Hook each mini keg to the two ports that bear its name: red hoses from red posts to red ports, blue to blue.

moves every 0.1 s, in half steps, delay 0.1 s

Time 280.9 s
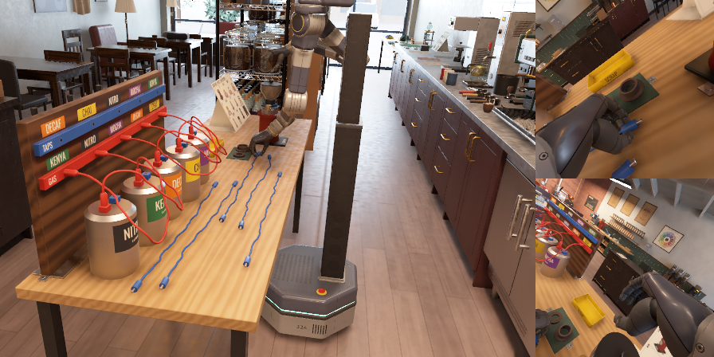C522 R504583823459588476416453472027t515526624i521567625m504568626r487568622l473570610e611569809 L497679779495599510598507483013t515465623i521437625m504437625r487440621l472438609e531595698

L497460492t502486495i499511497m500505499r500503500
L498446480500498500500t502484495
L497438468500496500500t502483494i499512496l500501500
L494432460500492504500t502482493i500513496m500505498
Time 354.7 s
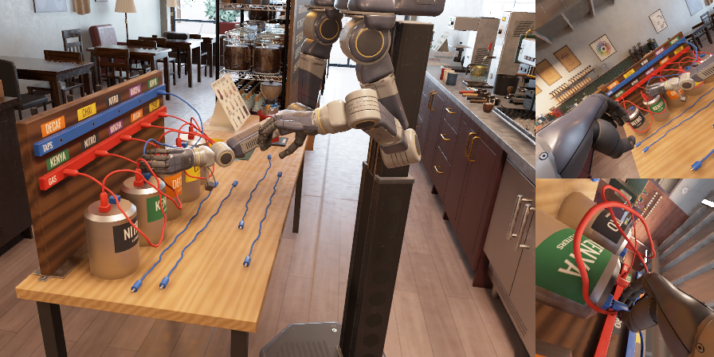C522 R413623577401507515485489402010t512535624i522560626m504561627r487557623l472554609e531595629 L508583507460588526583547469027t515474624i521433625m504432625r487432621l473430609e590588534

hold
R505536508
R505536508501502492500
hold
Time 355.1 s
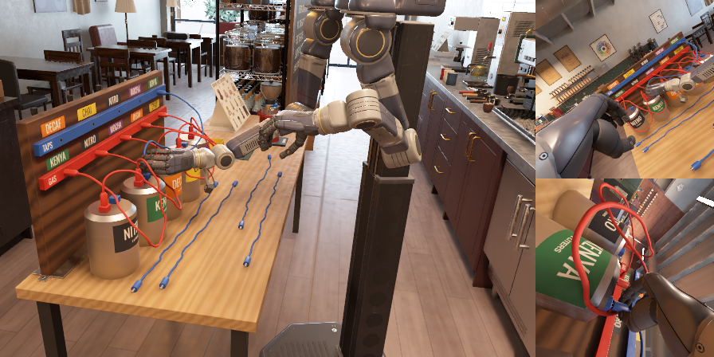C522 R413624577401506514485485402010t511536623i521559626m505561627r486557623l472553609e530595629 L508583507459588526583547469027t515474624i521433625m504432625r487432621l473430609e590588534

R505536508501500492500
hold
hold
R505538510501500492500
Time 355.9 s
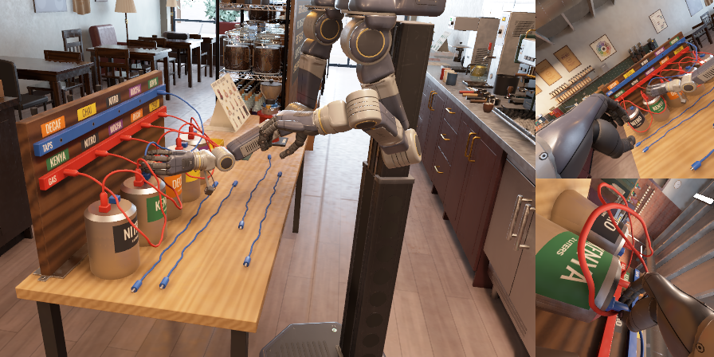C522 R413625577401505514485481403010t511536623i521560626m505561627r486556623l472553609e530595629 L508583507459588526582547469027t515474624i521433625m504432625r487432621l473430609e590588534

hold
hold
hold
R505538510
R503528508501500492500
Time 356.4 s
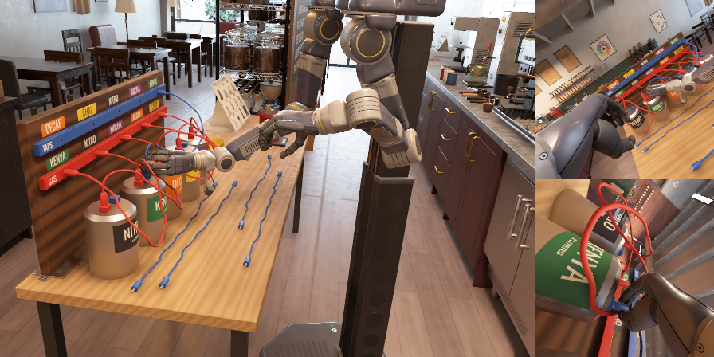C522 R413625577401505514486481403010t511536623i521560626m505562627r486556623l472553609e530595629 L508583507459588526582547469027t515474624i521433625m504432625r487432621l473430609e590588534

R503518506502500496500
R502508504502500498500
R502498502500500500500t510546472m500482491
R502498502t507536482i499479491m499487493r502496497l500504501
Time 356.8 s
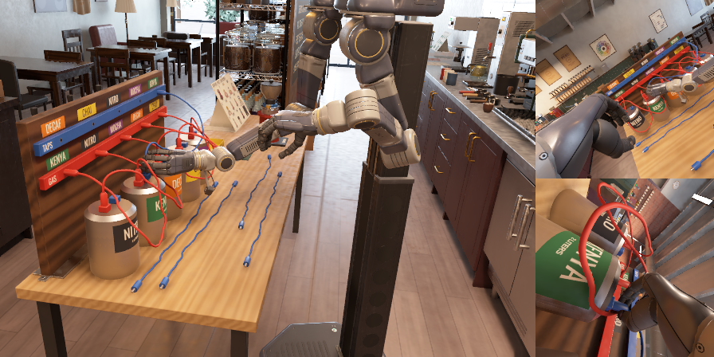C522 R413624577401505513486481403010t512535624i521560626m505561627r486556623l472553609e530595629 L507583507460588526583547469027t515474624i521433625m504432625r487432621l473430609e590588534

R502498502t504511496i500495497m499498497r501505499l500508501
Rt503493500i499506499m499505498r501509499l500513500
Rt502490501i499507500m500506499r501510499l500509499
Rt502490501i499507500m500506499r501508499l501507499
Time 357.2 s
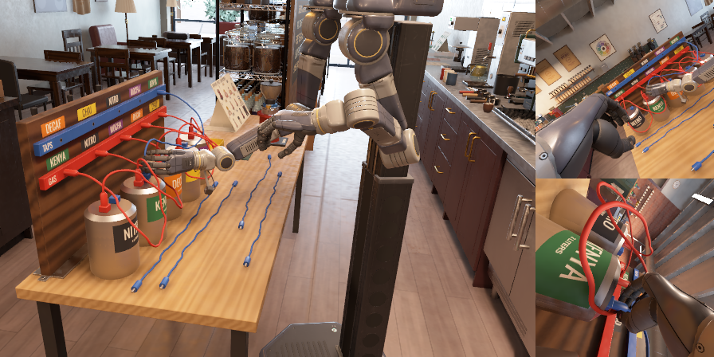C522 R413624578401505514486481403014t513534623i522562625m504563626r487562622l472561610e531595629 L507583508460588526583547469027t515474624i521433625m504432625r487432621l473430609e590588534

Ri500504500m500503500r500504500l500505500
Rt500499500i500501500
R506498499i500499500m500499500r500499500
R524490498498500498500r500499500
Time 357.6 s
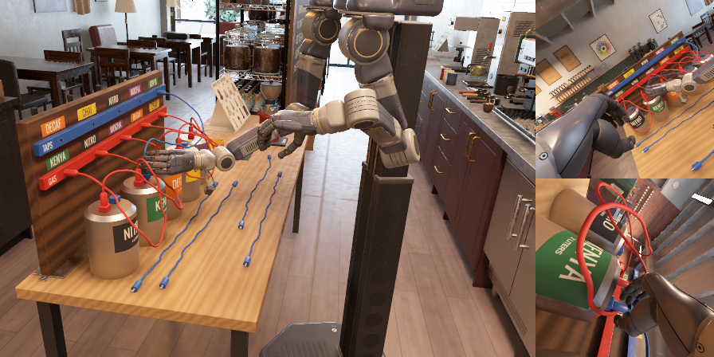C522 R413624577401505514486481403029t515525624i521568625m504568625r488569621l472569609e531595629 L507583507460588526583547469027t515474624i521433625m504432625r487432621l473430609e590588534

R544482496498500496500
R560468495497498492500
R562452492497498486500
R552440493498496482500
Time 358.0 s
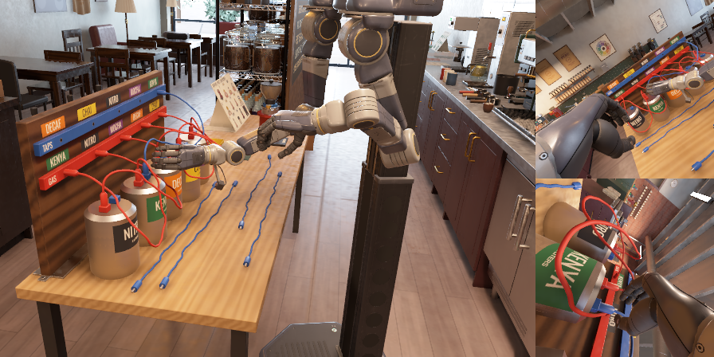C522 R423619576401510513486480403027t515526624i521567625m504567625r488568621l472570609e540596632 L507583507460588526583547469027t515474624i521433625m504432625r487432621l473430609e590588534

R540438496500496480500
R526452502500498482500
R516468501499498488500
R512474503499498490500
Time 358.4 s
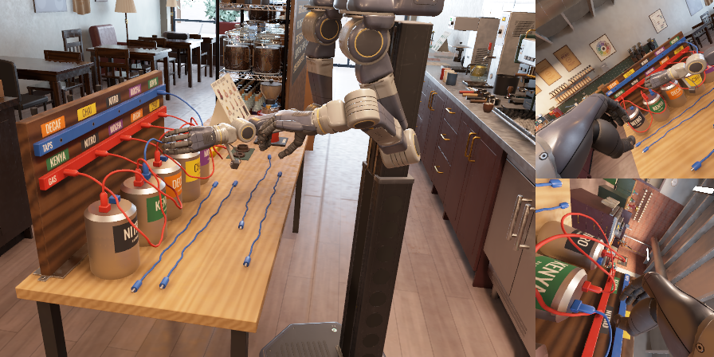C522 R431609575403523511485482403027t515526624i521567625m504567625r488568621l472570609e549596636 L507583507460588526583547469027t515474624i521433625m504432625r487432621l473430609e590588534

R512474503499498490500
R514474503499498490500
R528466516490500483500e512498517
R546452538479504472500
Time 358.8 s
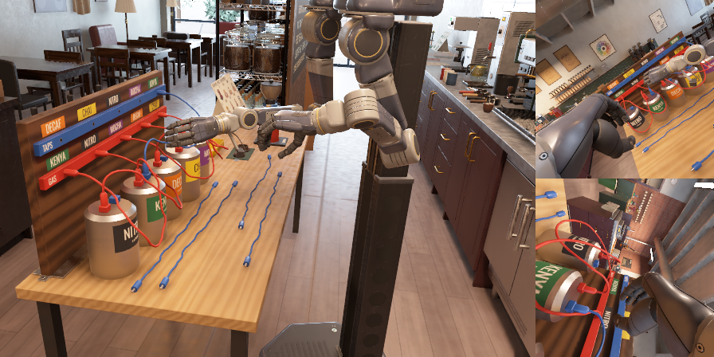C522 R433603575405531509485482403027t515526624i521567625m504567625r488568621l472570609e550596636 L507583507460588526583547469027t515474624i521433625m504432625r487432621l473430609e590588534

R557444555468506463500
R554456561461508465500
R550466562457508470500
R548472562457508470500
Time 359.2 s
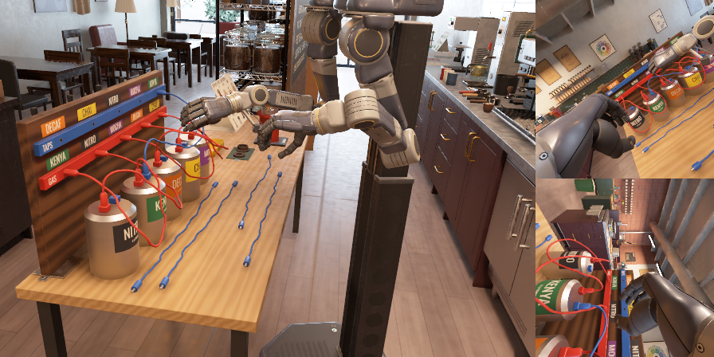C522 R446594587418557501473463411027t515526624i521567625m504567625r488568621l472570609e558594643 L507583508460588526583547469027t515474624i521433625m504432625r487432621l473430609e590588534

R545476558459506474500
R541482556464502477500
R541486558468500479500
R546486562470500479500
